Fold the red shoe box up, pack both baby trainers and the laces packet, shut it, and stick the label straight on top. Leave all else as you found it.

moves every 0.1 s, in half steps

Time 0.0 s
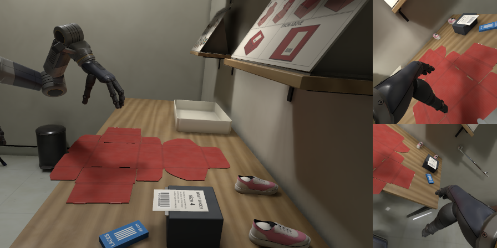C517 R402546358500600500599500486096t515488623i521606624m504606625r487607622l472604602e337538407 L433548451500600500401500514096t515512623i521394624m504394625r487393622l472396602e367544502

R498500499 L498498499
R496494498 L498492499
R496478498e502480501 L496478498e500482500
R498462499e502464501 L497462496e500466500
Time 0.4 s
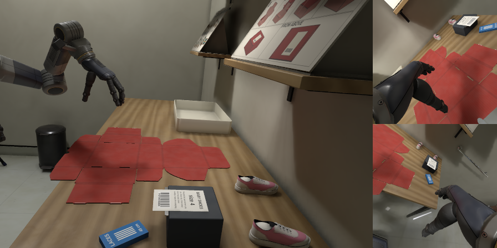C517 R402542358500600500599500486096t515488623i521606624m504606625r487607622l472604602e338536407 L433544451500600500401500514096t515512623i521394624m504394625r487393622l472396602e367542502

R498456499e503458499 L497454496e501458498
R497458496e501460498 L496456498e500460500
R497466496e498464499 L498466499e496466500
R498484499 L498484499
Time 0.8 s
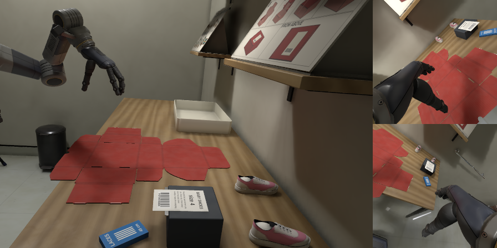C517 R402535358500600500599500486096t515488623i521606624m504606625r487607622l472604602e338527407 L433537451500600500401500514096t515512623i521394624m504394625r487393622l472396602e367533502

hold
hold
hold
hold
hold
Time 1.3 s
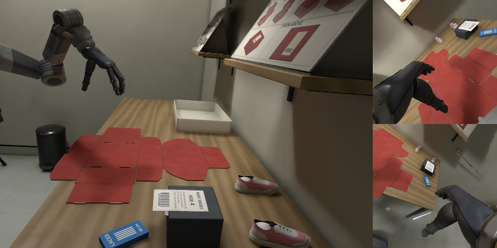C517 R402534358500600500599500486096t515488623i521606624m504606625r487607622l472604602e337527407 L433536451500600500401500514096t515512623i521394624m504394625r487393622l472396602e367533502

R496498498 B500504502
B501513506
B503523511
B504533515
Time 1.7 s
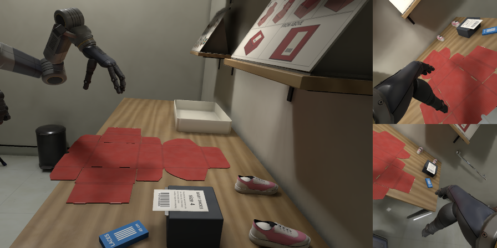C517 R403534364500600500599500488096t515488623i521606624m504606625r487607622l472604602e338527413 L433536457500600500401500512096t515512623i521394624m504394625r487393622l472396602e366533508

B504542519
B504549522
B504553525
B504556526
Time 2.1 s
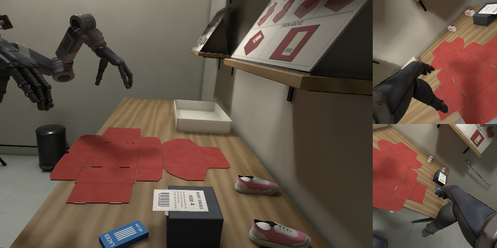C517 R410534392500600500600500495096t515488623i521606624m504606625r487607622l472604602e341527436 L433536488500600500400500505096t515512623i521394624m504394625r487393622l472396602e363533533

B504557526
B505556526
B505552525
B504547522
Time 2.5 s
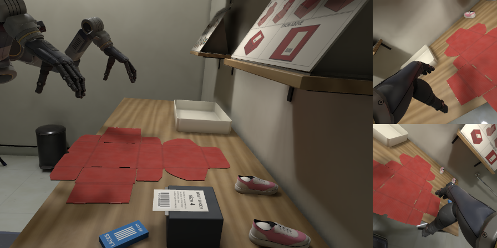C517 R415534426500600499600500503096t515488623i521606624m504606625r487607622l472604602e343527463 L430537523500600499400500497096t515512623i521394624m504394625r487393622l472396602e357533561

B503540519
B503532515
B502523511
B501513506
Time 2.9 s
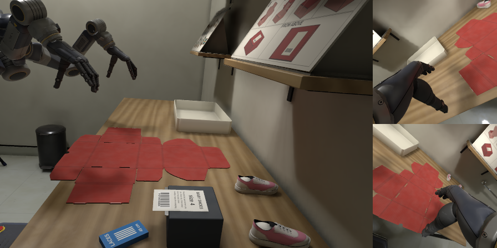C517 R416534446500600499600500507096t515488623i521606624m504606625r487607622l472604602e343527480 L427536543500600499400500493096t515512623i521394624m504394625r487393622l472396602e352532578

hold
hold
hold
hold
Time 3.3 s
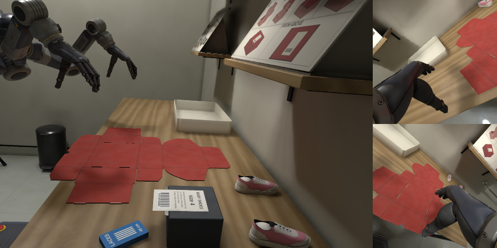C517 R416534445500600500600500508096t515488623i521606624m504606625r487607622l472604602e343527481 L427536543500600500400500492096t515512623i521394624m504394625r487393622l472396602e352532579

hold
hold
hold
hold
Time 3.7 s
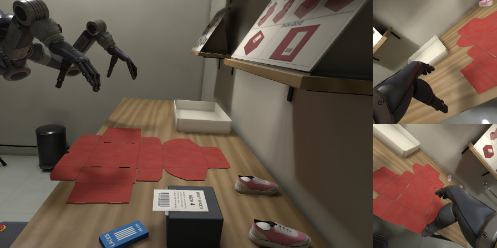C517 R416534447500600499600500508096t515488623i521606624m504606625r487607622l472604602e342527481 L427536545500600500400500492096t515512623i521394624m504394625r487393622l472396602e351533580

L497498496
Lt514491502i501494498m500497500
Lt545464498i502482491m500486497r499494498l499499499
Lt559435481i504473484m500477494r498484493l497496498
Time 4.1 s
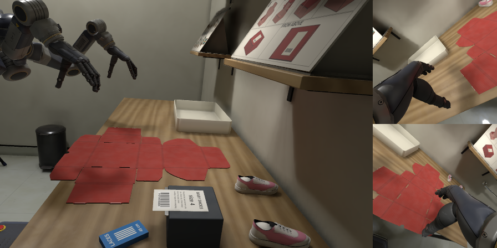C517 R416534446500600500600500508096t515488623i521606624m504606625r487607622l472604602e343527481 L427536544500600500400500492096t535501625i522388622m504389625r487392621l472396602e351533580

Lt540415461i505470477m500466485r496470483l493489492
Lt500420454i503481484m500472484l490481483
Lt479448469m500480484r497481485l492487488
Li500497496m501490490r498491491
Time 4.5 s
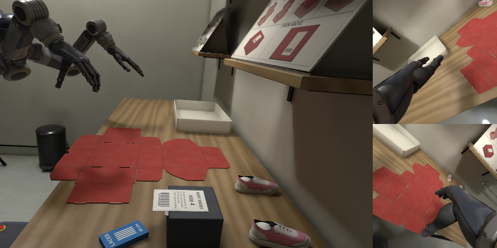C517 R416534446500600500600500508096t515488623i521606624m504606625r487607622l472604602e343527481 L427536544500600500400500492039t572411583i526360601m504354609r484363605l464382592e351533580

Lt491492495r499494494l498498497
L499500497t495496498i500500499m500498498l499500499
L500508491501502503500t497498500i501497496
L504520484500506504500i501496495l499497495
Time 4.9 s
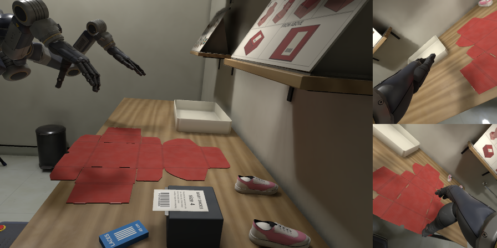C517 R416534446500600500600500508096t515488623i521606624m504606625r487607622l472604602e343527481 L427537544500600500400500492027t557396574i526361602m504347602r482355597l461381590e352533579

L509538475501510507500
L514554467501514510500
L516566459502516513500
L516572454502518513500e520522481
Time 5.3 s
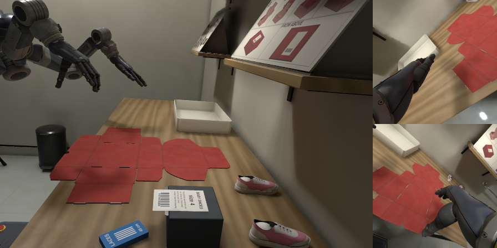C517 R416534446500600500600500508096t515488623i521606624m504606625r487607622l472604602e343527481 L429547538493600501400493501028t555396575i526360601m504347602r482355598l461380588e355537576

L517576452502520513500e523520479
L517576452502520513500e524520477
L519576453502520513500e528520474
L519576453502518513500e529518473
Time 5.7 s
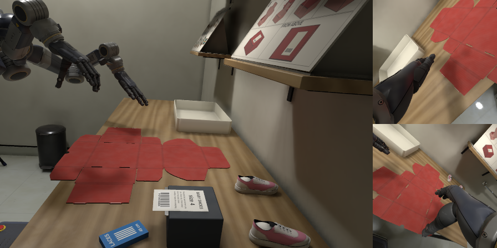C517 R416534446500600500600500508096t515488623i521606624m504606625r487607622l472604602e342527481 L434566527481598505404480518028t555396575i526360601m504347602r482355598l461380588e360542571

L516570454502518513500
L513562459502516513500
L510546469501512507500
L506530481500508504500
